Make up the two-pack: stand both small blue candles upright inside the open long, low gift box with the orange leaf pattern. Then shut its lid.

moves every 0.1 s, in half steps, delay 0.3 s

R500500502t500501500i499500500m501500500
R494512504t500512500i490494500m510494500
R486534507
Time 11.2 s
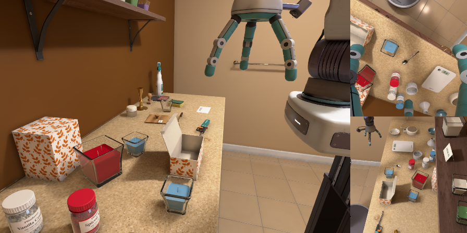C521 R533511334500600500476500403119t500431623i559534623m441534623e581442364

R471560511t500511500i491495500m509495500
R459582514500498500500t500507499i491495499m509495499
R453594514t500506500i491495500m509495500
R451598516t500505500i491495500m509495500
R451598516500498502500t500505500i490494500m510494500
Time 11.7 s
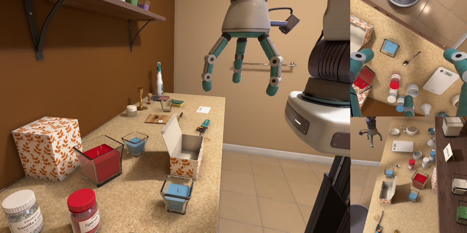C521 R529519335500600500476500403099t500444623i549528624m451528624e577444363

R453598516t500506500i490494500m510494500
R453598514498498502500t500507500i490494500m510494500
R453598514500498502500t500508500i490494500m510494500
R453600514t500508500i490494500m510494500
R453600514500498502500t500508500i489494500m511494500
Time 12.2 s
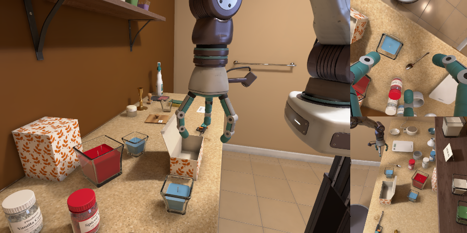C521 R516544338500600500478500403072t500453623i535520623m465520623e561454359

R459594512t500512500i493496500m507496500
R467586510500498502500t500512500i495497500m505497500
R480570509t500512500i496498500m504498500
R490552506t500503499i494497498m506497498
R498530502t500510496i485491493m515491493
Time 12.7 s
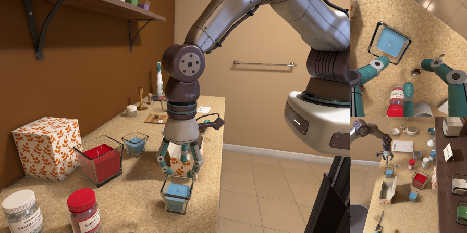C521 R505568341501600500479500402043t500466623i522513624m478513624e546472357

R500512502t500504499i496498498m504498498
Rt500510497i491495496m509495496
R502498502t500500502i508504503m492504503
R502498500500500500500i507504503m493504503
hold
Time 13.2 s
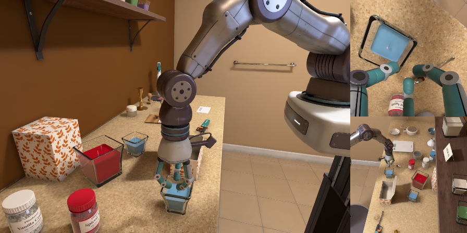C521 R502578341500600500480500402020t500478621i512507620m488507620e541482356

hold
hold
hold
R504498504
R506496504
hold
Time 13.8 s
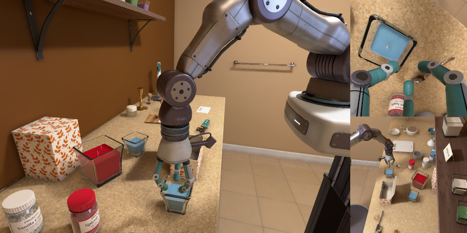C521 R502578341500600500480500402030t500478623i519511623m481511623e541482356

hold
hold
R500524500
R498544500
R498548502
R500536504
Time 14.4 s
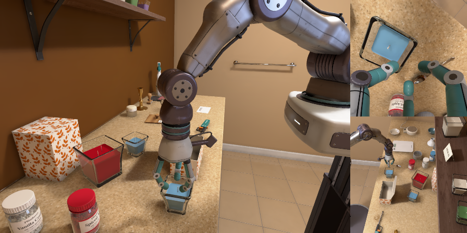C521 R502578341500600500480500402030t500478623i519511623m481511623e541481356

R504526506
R506520506
hold
hold
R502498502
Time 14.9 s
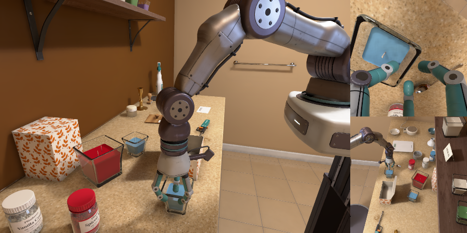C521 R502588342500600500480500402030t500478623i519511623m481511623e538489356

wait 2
Rt500505500i496498500m504498500
hold
Rt500505500
Rt500505500i496498500m504498500
Rt500505500i496498500m504498500
Rt500505500i496498500m504498500
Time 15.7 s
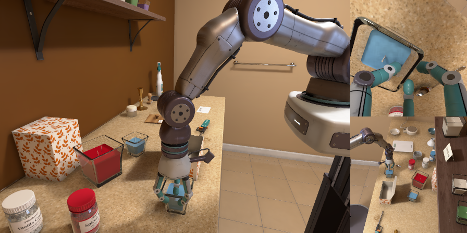C521 R502589342500600500480500402024t500482623i516509623m484509623e538489356

Rt500505500i496498500m504498500
Rt500505500i496498500m504498500
Rt500499500i496498500m504498500
Rt500499499i496498500m504498500
Rt500499499i495497500m505497500
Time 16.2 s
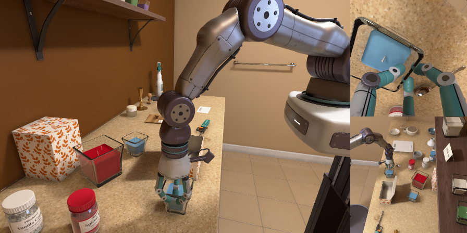C521 R502589342500600500480500402012t500488623i511507623m489507623e538489356

Ri495497500m505497500
Ri495497499m505497499
Ri497498498m503498498
Rt500510495i487493491m513493491
Rt500519489i478487481m522487481
Rt500524484i473484473m527484473
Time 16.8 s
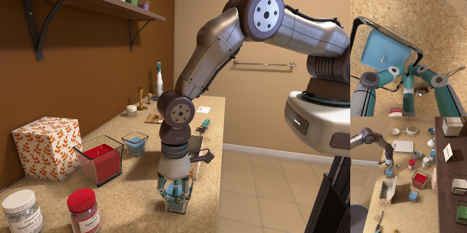C521 R502589342500600500480500402007t500487623i507504624m493504624e538489356

Rt500523485i474485475m526485475
R502492502
R502480502t500522486
R504462508
R505444516
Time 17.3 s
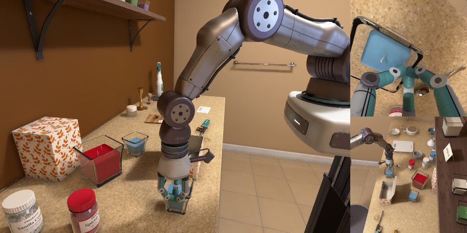C521 R502589342500600500480500402000t500489622i504502622m496502622e538489356

R510430535
R515420555
R519422573500502500500
R520428583
R520438589
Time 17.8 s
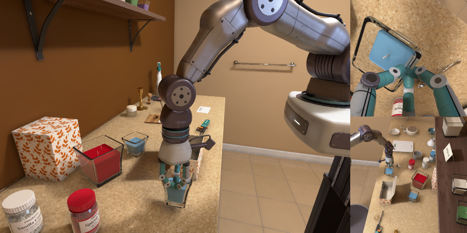C521 R502581344500600500480500402000t500489622i504502622m496502622e540481358

R522446593500502498500
R523458597
R525468599
R525478603500502500500
R525490605
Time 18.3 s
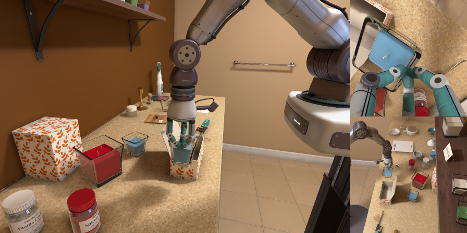C521 R507563366499600500478500402000t500489622i504502622m496502622e547465372

R523500601
R522508591
R517514571500502500500
R512518549
R507516526
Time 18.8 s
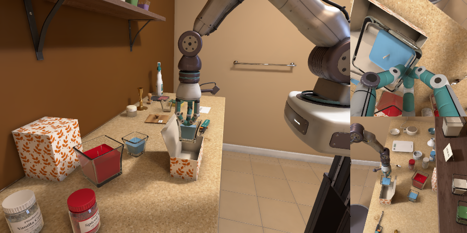C521 R512559391500600500477500403000t500489622i504502622m496502622e551461386

hold
R504500502
hold
R504498502
R502502502
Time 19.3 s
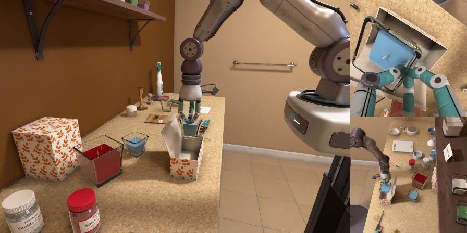C521 R514563402500600500476500403000t500489622i504502622m496502622e551463393

R502518506500500498500
R502540508498500496500
R502560508
R502570504500500498500
R502566502
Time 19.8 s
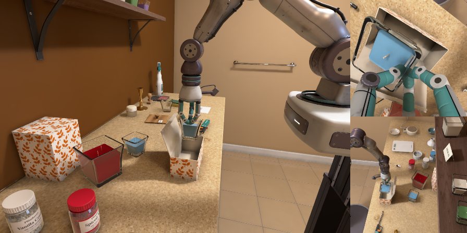C521 R514563402500600500476500403000t500489622i504502622m496502621e550464393

R504556502
R504542502
R504532502
R504522502
R504514504
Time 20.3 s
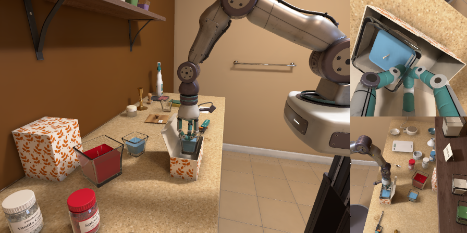C521 R514580403503600499476500403000t500489622i504502622m496502621e543476396

R504510504
R504512504
R504512504
R504512506
R504508508
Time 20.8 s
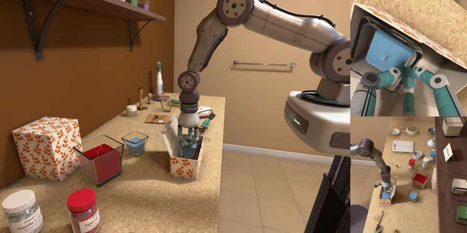C521 R514586403502600500476500403000t500489622i504502621m496502621e541480397

R504504510
R504502508
R504502508
hold
hold
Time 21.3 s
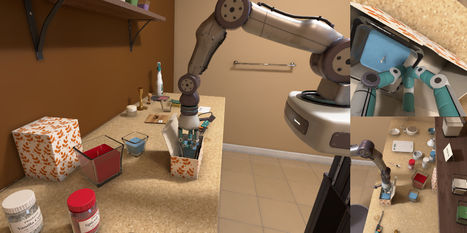C521 R514588404502600500476500403000t500489622i504502622m496502622e540482398

hold
Rt500519488i478487480m522487480
R502498502t500508495i491495492m509495492
Rt500494500i509505500m491505500
Rt500489501i515509501m485509501
Rt500488502i517510502m483510502
Ri515509502m484509502
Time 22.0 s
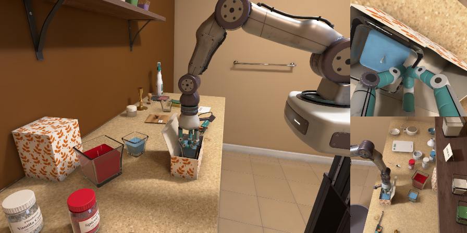C521 R514589405502600500476500403001t500488622i504503622m496503621e540482398

Rt500497501i506503501m494503501
R502496500i501500500m500500501
R502490498t500501500i498499500m502499500
R502480498i498499500m502499500
R502468498
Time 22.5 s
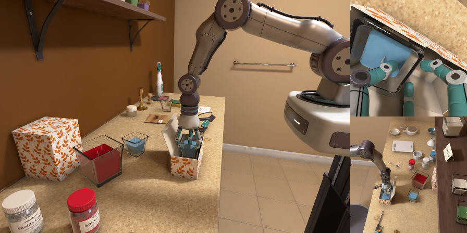C521 R514589405502600499476500403035t500477624i522512623m479512623e540482398

R502452498500494500500
R502438500500486502500
R502428502500476504500
R502422502502468506500
R494420504502464506500
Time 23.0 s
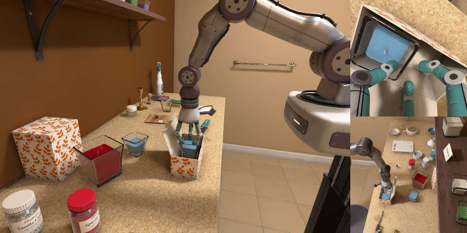C521 R514581404502600500479500402032t500477624i520511623m480511623e542477397

R484420505502464504500
R468430508502464504500
R451442514502462506500
R437460517504462506500
R427476521504462506500
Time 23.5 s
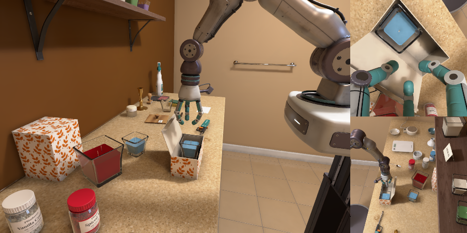C521 R512561405497600501506501400032t500477624i519511623m481511623e550464395

R423490520504464506500
R423496520504464506500
R423504520506464506500
R423510520506462506500
R429524521506462506500
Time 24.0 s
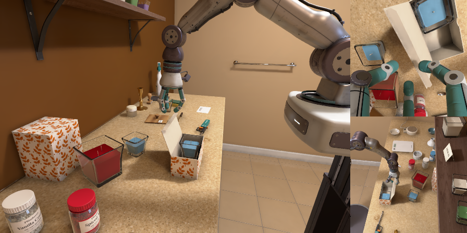C521 R494554409492600502538505408032t500477624i519511623m481511623e548467395

R439540517506464506500
R457558514506464508500
R478572507508464508500
R494576504508466506500
R500570502506470504500
